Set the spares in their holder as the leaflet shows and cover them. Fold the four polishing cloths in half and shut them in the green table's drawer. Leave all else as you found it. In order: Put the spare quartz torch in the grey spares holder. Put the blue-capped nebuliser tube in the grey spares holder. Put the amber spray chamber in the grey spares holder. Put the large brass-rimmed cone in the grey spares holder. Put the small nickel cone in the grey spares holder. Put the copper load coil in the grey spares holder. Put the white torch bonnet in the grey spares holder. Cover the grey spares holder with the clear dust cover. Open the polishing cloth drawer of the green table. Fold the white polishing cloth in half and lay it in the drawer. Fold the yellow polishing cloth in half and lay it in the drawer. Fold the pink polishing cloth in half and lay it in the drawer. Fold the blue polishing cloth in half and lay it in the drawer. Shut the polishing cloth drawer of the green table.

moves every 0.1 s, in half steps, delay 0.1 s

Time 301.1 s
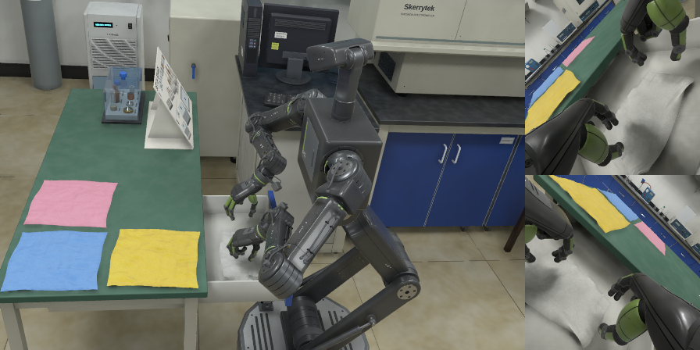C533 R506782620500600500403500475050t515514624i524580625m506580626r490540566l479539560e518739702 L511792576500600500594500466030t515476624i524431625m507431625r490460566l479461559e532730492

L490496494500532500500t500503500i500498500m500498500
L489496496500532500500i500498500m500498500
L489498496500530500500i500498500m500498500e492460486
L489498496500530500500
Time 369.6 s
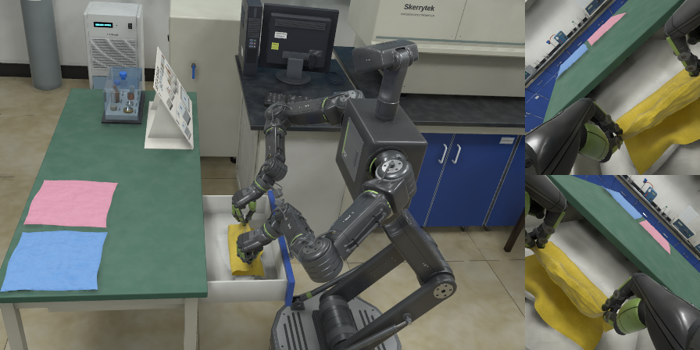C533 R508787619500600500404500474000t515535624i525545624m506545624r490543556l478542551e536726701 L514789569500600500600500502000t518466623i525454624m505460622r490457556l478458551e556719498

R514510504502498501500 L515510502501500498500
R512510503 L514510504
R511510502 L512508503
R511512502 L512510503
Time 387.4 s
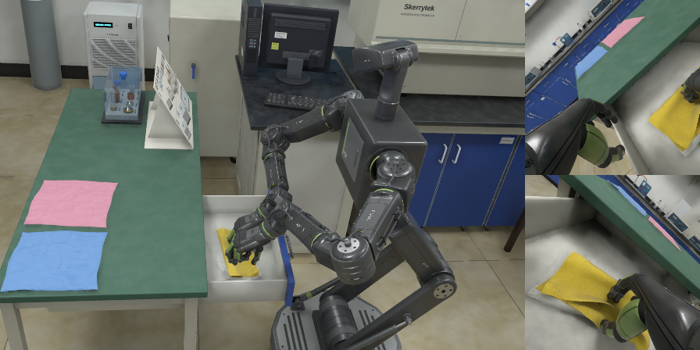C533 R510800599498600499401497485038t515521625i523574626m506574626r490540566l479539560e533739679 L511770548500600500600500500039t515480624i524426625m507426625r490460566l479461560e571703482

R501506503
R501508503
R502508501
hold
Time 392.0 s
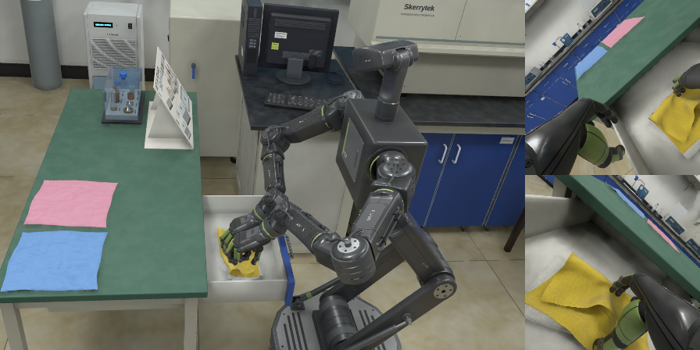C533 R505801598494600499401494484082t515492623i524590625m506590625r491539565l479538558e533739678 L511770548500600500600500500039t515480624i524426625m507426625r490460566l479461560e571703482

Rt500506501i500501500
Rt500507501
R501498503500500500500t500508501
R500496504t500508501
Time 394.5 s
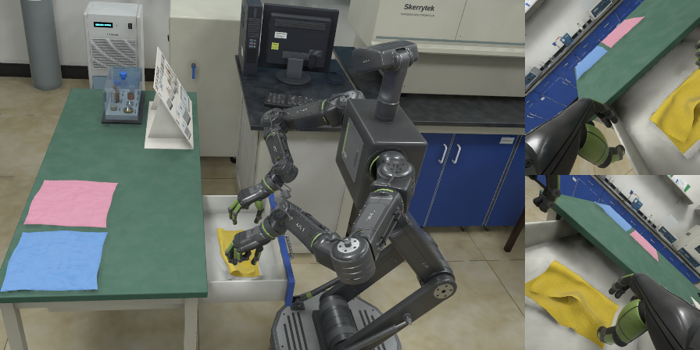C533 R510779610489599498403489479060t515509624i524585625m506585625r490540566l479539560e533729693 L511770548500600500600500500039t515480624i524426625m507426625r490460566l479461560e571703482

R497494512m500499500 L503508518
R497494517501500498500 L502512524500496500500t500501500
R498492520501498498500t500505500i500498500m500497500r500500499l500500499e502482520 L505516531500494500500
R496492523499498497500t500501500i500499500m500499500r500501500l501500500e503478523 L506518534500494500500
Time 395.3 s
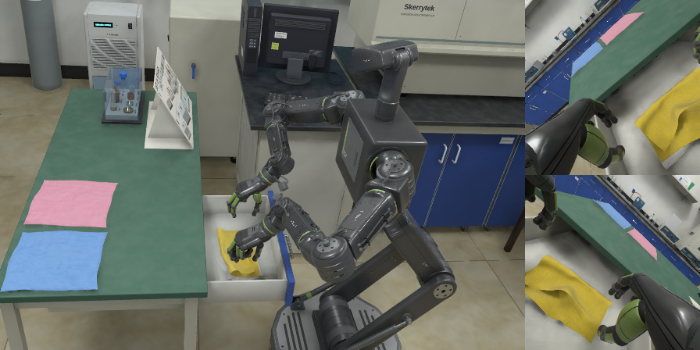C533 R508777618492600498403492477057t515511624i524583625m506583625r490540566l479539560e535724701 L512778559500600500600500508040t514481624i524426625m507425625r490460566l479461560e562710489

R497490521501498498500m500499500 L507522532500492500500
R497492521502498497500r500500499 L504520533500492500500i500499500e474522533
R496492523500498496500t500505500i500497500m500497500l500500499 L506520534500492500500e474520533
R496492523t500501500i500499500m500499500l499500500 L505520531500492500500
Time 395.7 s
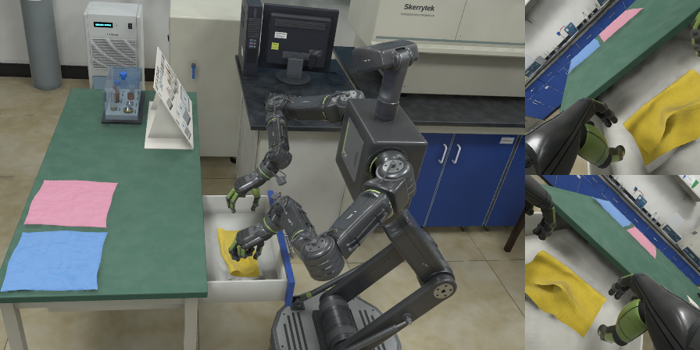C533 R507775623494600499403494476055t515512625i524582625m506582625r490540566l479539560e536721705 L513783566500600500599500514041t514481624i524425625m507425625r490460566l479461560e556716496

R496492523501498498500 L507520532500492500500
R495490520m500499500 L507520532500492500500
R495490520501498498500m500499500l501500500 L507518532500492500500
R497492521499498497500t500501500i500499500 L507518532500490500500
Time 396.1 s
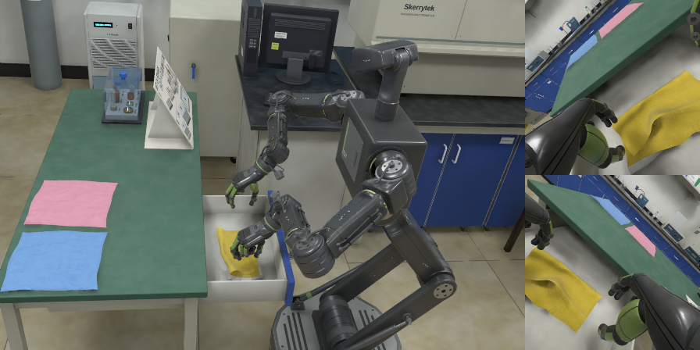C533 R506774627495600499403495474053t515513625i524581625m506581625r490540566l478539560e539718710 L514787572501600500598500519041t514481624i524425625m507425625r490460566l479461560e552721503

R497492521t500501500 L507518532500490500500
R497490521501500498500 L509522528500492500500
R497490521502498497500 L507528520502494501500e494518526
R498492520t500501500 L505532512
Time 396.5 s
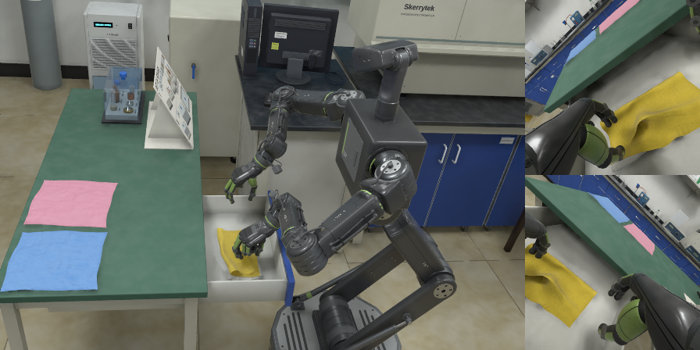C533 R505772633498600500404498473051t515514625i524580625m506580625r490540566l479539559e542715714 L515793580501600500596499526041t514481624i524425625m507425625r490460566l479461560e549727511

R496492519501498498500m500499500 L501530505
R498492515 L502528504500500500500
R498494511501500498500 L502520501
R499496506 L501514498
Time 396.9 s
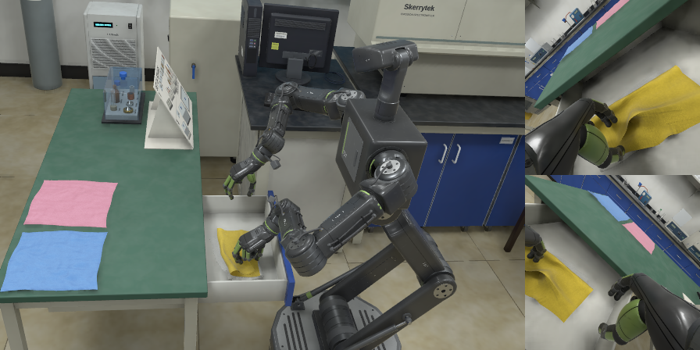C533 R504771637499600500404499472050t515514625i524580625m506580625r490540566l479539559e544712718 L516799581501600500596500527041t514481624i524425625m507425625r490460566l479461560e550731514

hold
R502496501
hold
hold
hold
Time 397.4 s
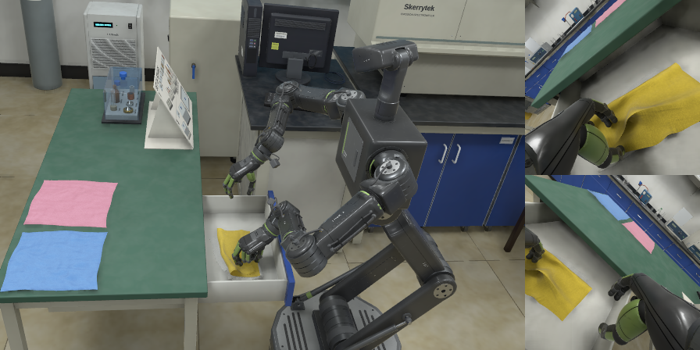C533 R504771638500600500404500472050t515514625i524580625m506580625r490540566l479539559e545711719 L515801581500600500596500527041t514481624i524425625m507425625r490460566l479461560e550732515

hold
R502498497
R503498495 L502498497
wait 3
L500500504
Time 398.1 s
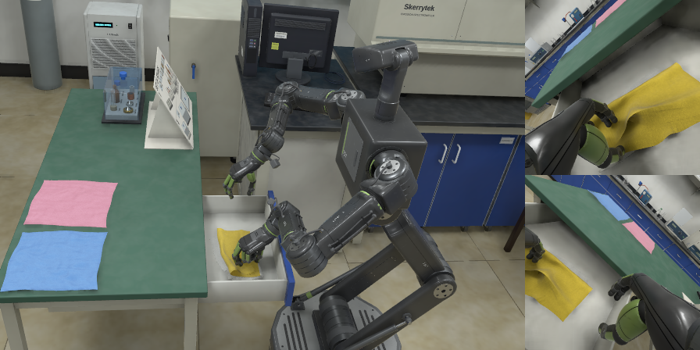C533 R504770637500600500404500472050t515514625i524580625m506580625r490540566l479539559e544711718 L515801581500600500596500527041t514481624i524425625m507425625r490460566l479461560e550732514

L498502508
L498502511
L499502509
hold
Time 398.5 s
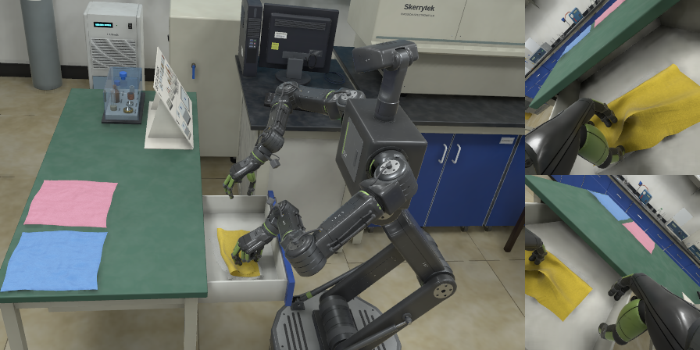C533 R504771637500600500404500472050t515514625i524580625m506580625r490540566l479539559e544711718 L515801583500600500596500527041t514481624i524425625m507425625r490460566l479461560e550732516

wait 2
Lt501495500i500505500m500505500
L500498500
Lt500495500i500505500m500505500
Lt500496500i500505500m500505500
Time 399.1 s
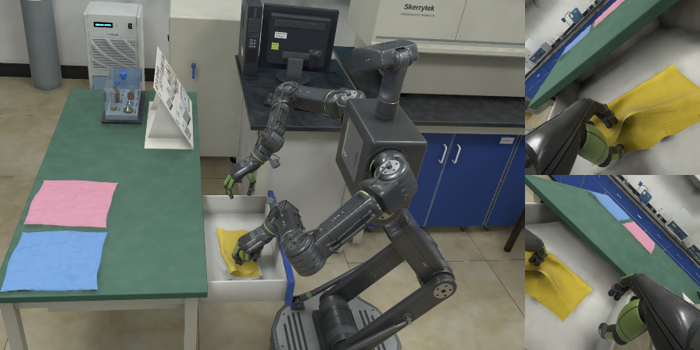C533 R504771637500600500404500472050t515514625i524580625m506580625r490540566l479539559e544711718 L515802583500600500596500527034t515478624i524429625m507429625r490460566l479461560e550733517

Lt500496500i500505500m500505500
Lt500496500i500505500m500505500
Lt500495500i500505500m500505500
Lt500495500i500505500m500505500
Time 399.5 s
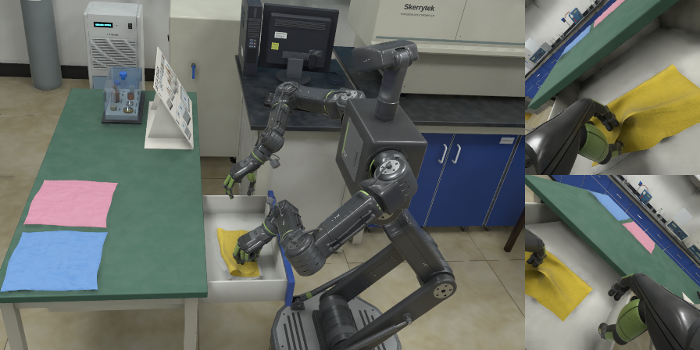C533 R504771637500600500404500472050t515514625i524580625m506580625r490540566l479539559e544711718 L515802583500600500596500527023t515473625i524434625m507435625r490460566l479461560e550733517

Lt500495500i500505500m500505500
Lt500495500i500505500m500505500
Lt500495500i500505500m500505500
Lt500495500i500505500m500505500
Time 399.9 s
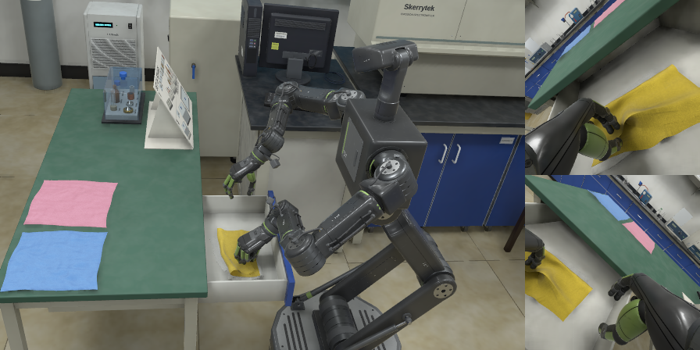C533 R504771637500600500404500472050t515514625i524580625m506580625r490540566l479539559e544711718 L515802583500600500596500527011t515467625i524441625m507441625r490460566l479461560e550733517

Lt500495500i500505500m500505500
Lt500495500i500506500m500505500
Lt500495500i500506500m500505500
Lt500494500i500506499m500505500
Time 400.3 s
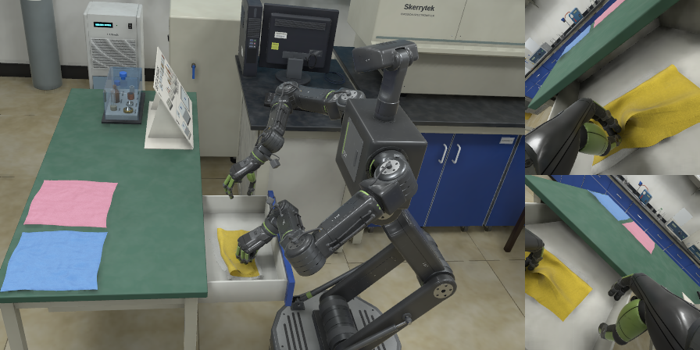C533 R504771637500600500404500472050t515514625i524580625m506580625r490540566l479539559e544711718 L515802583500600500596500527000t515461625i524447626m507447625r490460566l479461560e550733517

Lt500494500m500505500
Lt500493499
Lt501489496i498506498m499506497r500500499l500500499
Lt501479492i496510496m498510494r500500497l501500497
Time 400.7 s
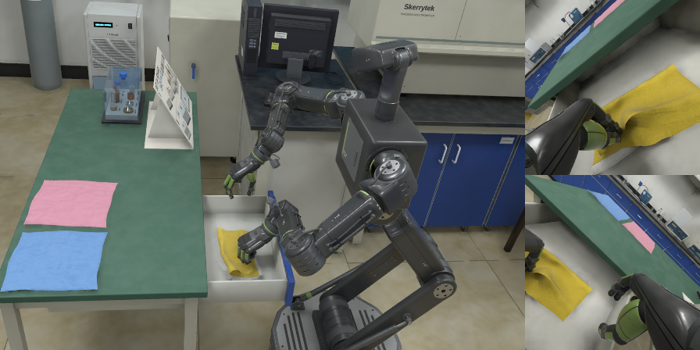C533 R504771637500600500404500472050t515514625i524580625m506580625r490540566l479539559e544711718 L515802583500600500596500527000t515459626i525451625m507450627r490460566l479461560e550733517

Lt502473489i495512494m498513492
L503498499i496511495r500500497l501499497
Lr500500497
Lr500500497l500500498
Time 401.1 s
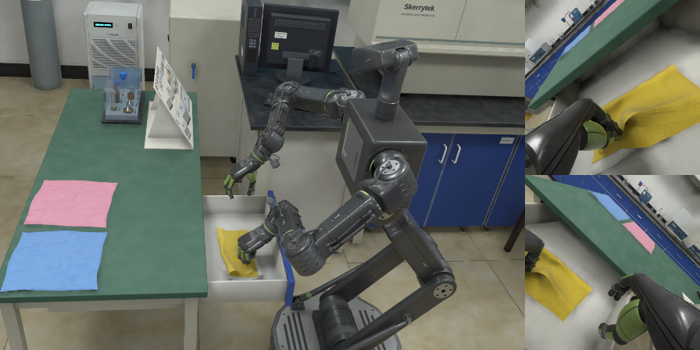C533 R504771637500600500404500472050t515514625i524580625m506580625r490540566l479539559e544711718 L515802583500600500596500527000t514456625i523451625m505452626r490460563l479461557e550733517

Lr500500497l500500498
Lr500500497l500500498
Lr500499497l500499498
Ll500499498
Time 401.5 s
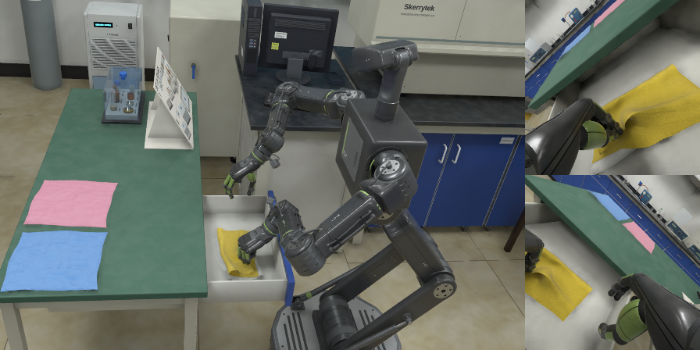C533 R504771637500600500404500472050t515514625i524580625m506580625r490540566l479539559e544711718 L515802583500600500596500527000t515452624i526452625m505452626r490460559l479460554e550733517

hold
Lr499499499l500499499
Lm500511494r499499499l500499499
hold
Lr500499499
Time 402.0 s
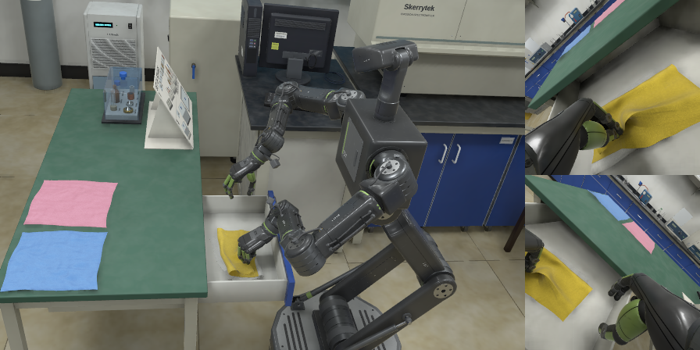C533 R504771637500600500404500472050t515514625i524580625m506580625r490540566l479539559e544711718 L515802583500600500596500527000t515452624i526452625m505453625r490458557l478459551e550733517

Lr500498499
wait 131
L501494498
L501488498
L499482497
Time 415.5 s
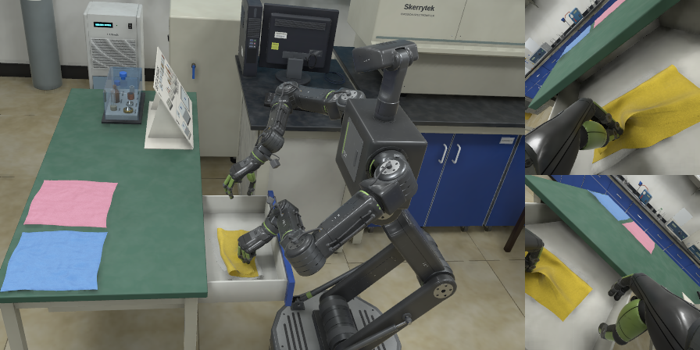C533 R504771637500600500404500472050t515514625i524580625m506580625r490540566l479539559e544711718 L515801583500600500596500527000t516452624i526452625m506453626r490457556l478458551e550733517

L499480497
L501478498e491486499
L500478500
L500478500t499504500i498498500m500497499r500501502l501500501
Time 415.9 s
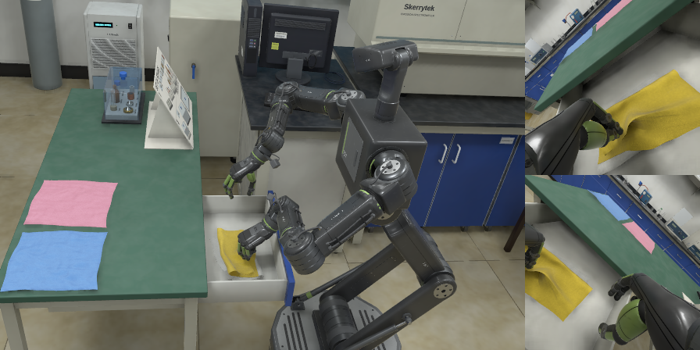C533 R504771637500600500404500472050t515514625i524580625m506580625r490540566l479539559e544711718 L514797583500600500596500527000t516452624i526452625m506453626r490457556l478458551e549731516

L501478498t500505500i499497501m500496500r500502505l501502504
L499482497m499497500r500502506l501502506
L498486499t500501499i499501500r500502506
Lt500499499i499502499m499500500r500501503
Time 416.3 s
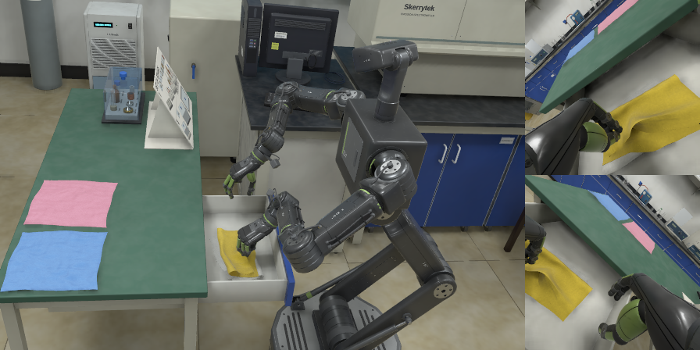C533 R504770637500600500404500472050t515514625i524580625m506580625r490540566l479539559e544711718 L514793583500600500596500527000t516456624i525448626m505450625r490459561l479460556e548729515

L503496499t500498499i499503499
Lm500501500r500499499l500500499
L501498498r500499498
L501498498l500500498
Li499502499r500500498
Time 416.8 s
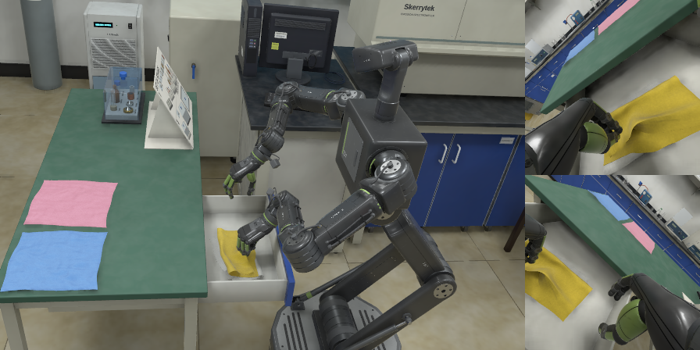C533 R504771637500600500404500472050t515514625i524580625m506580625r490540566l479539559e544711718 L514792583500600500596500527000t516455623i525449626m505451625r490459562l479460556e547728515

hold
L502500497t500501499i500500499m500498500r500500501l500500501
L504500493500498500500t500506500i500496500m500494501r500500502
L503502490t500512501i501490501m500489501l501501503
L503502488t500510501i501493501r500500502l501501503
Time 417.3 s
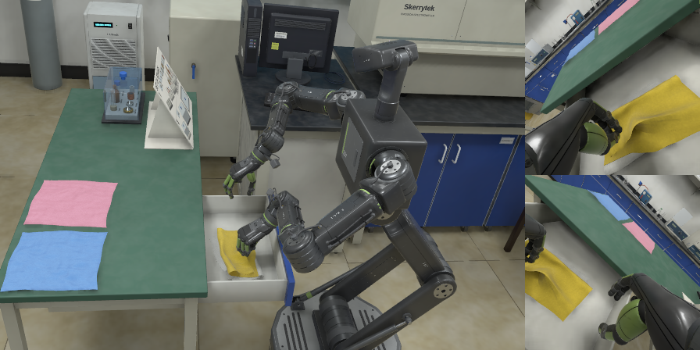C533 R504771637500600500404500472050t515514625i524580625m506580625r490540566l479539559e544711718 L514793583501600500596500528000t516457623i525448625m505449625r490459562l478460556e548728515

L505504484499498502500t500512501i500490500m501489500r500500502l500500502
L506506482t500506500i499495499m501494500r500500502l500500502
L506506482500498500500t500510500i499490499m501490500r500500502
L506504482500496500500t500504500i499495500m500496500
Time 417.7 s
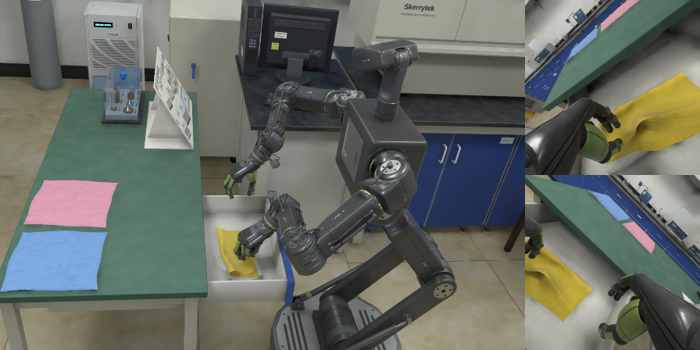C533 R504771637500600500404500472050t515514625i524580625m506580625r490540566l479539559e544711718 L514794580500600499596500529019t516471624i525437626m506436626r490459564l479461559e549729513

L506504485t499509500i499491500m500492499r500501501
L505504487502498501500t499505501i499495500m500495500
L503502490t500507501i499494500m500494500
L502500492t500504500
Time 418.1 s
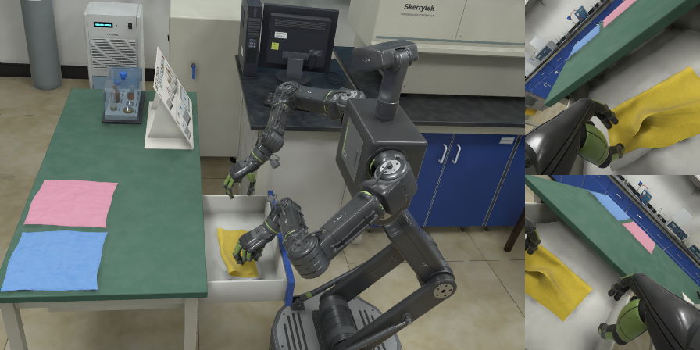C533 R504771637500600500404500472050t515514625i524580625m506580625r490540566l479539559e544711718 L515795577500600500595500531037t515479624i524427625m506427625r490460566l479461560e551729510

hold
hold
hold
L501498498
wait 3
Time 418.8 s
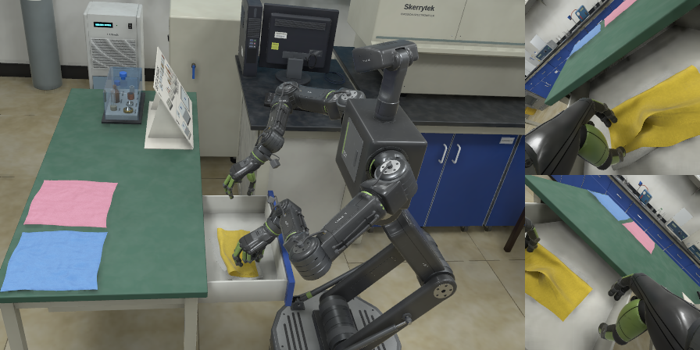C533 R504771637500600500404500472050t515514625i524580625m506580625r490540566l479539559e544711718 L515795576500600500595500531044t515483624i523424626m506424626r490460566l479461560e552729509

L500502500
L499506502499500502500e494498506
L501508503
L499510502498500503500
L499512502
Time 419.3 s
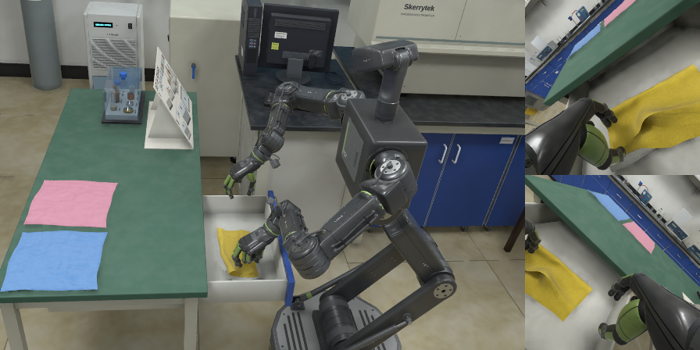C533 R504770637500600500404500472050t515514625i524580625m506580625r490540566l479539559e544711718 L515797576499600500595501531044t515483624i523424626m506424626r490460566l479461560e551729510

L498512503500500504500
L498512503
L500512504499500502500
L499510502498498503500
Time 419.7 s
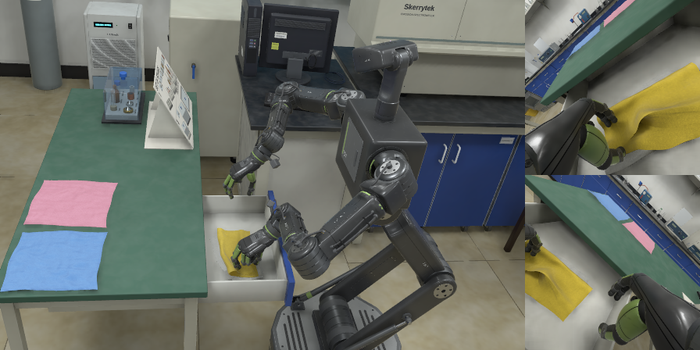C533 R504771637500600500404500472050t515514625i524580625m506580625r490540566l479539559e544711718 L514800577497600499595504531044t515483624i523424626m506424626r490460566l479461560e551731512

L500506500
hold
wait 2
L500500500
L500504500
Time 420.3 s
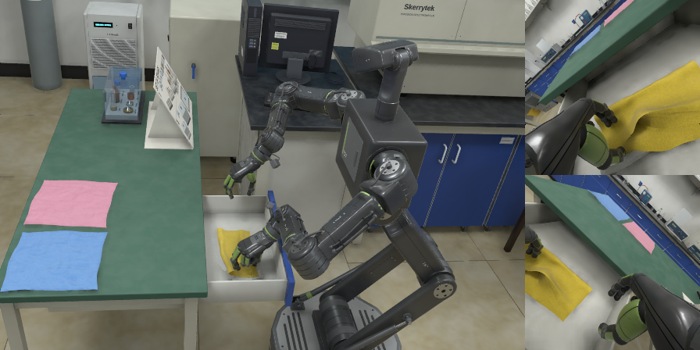C533 R504771637500600500404500472050t515514625i524580625m506580625r490540566l479539559e544711718 L514802577495600498595505532044t515483624i523424626m506424626r490460566l479461560e551732513

L501506498
L503506499
L503504499
L503506499
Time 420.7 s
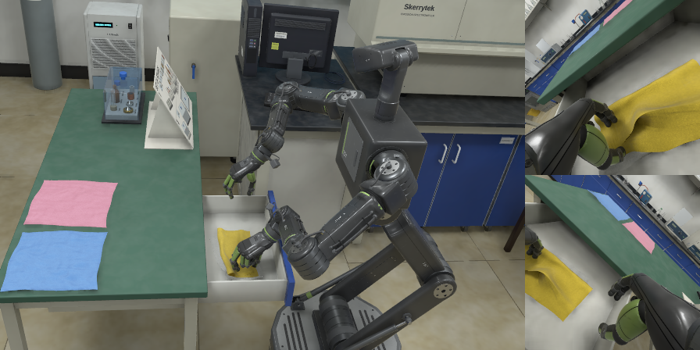C533 R504771637500600500404500472050t515514625i524580625m506580625r490540566l479539559e544711718 L513803577495600498595505532044t515483624i523424626m506424626r490460566l479461560e552733514

hold
hold
Lt501500501
hold
Lt502500501
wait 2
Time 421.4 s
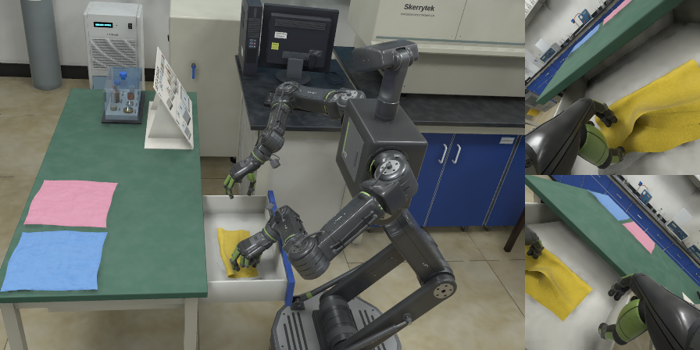C533 R504770637500600500404500472050t515514625i524580625m506580625r490540566l479539559e544711718 L513803577496600498595505532043t514483625i523424626m506424626r490460566l479461560e552733514

L502506497
hold
Lt503501500
hold
L504506498500500500500
L504506498501500498500
L501506498502500497500t502500500
L501506498502500497500
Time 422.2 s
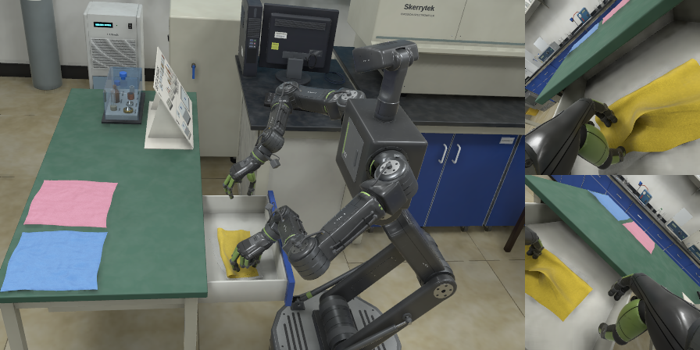C533 R504770637500600500404500472050t515514625i524580625m506580625r490540566l479539559e544711718 L513803577497600499595503532043t515483624i523424626m506424626r490460566l479461560e552733513

L502504497502500497500
hold
L503504499m501499500
Li501499500
L503506499
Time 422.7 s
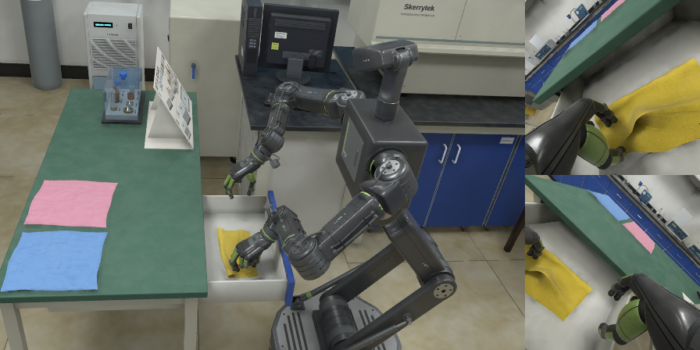C533 R504770637500600500404500472050t515514625i524580625m506580625r490540566l479539559e544711718 L513803577499600500595501532044t516483624i524424625m507424625r490460566l479461560e552732513

hold
hold
L503504499i500499500
hold
Lt501500501
Lm500499501
Li500499500
Lt501500500m499499500
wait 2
Lt501513500i500488500m500486500
L502504497t501524499i500477499m500475499
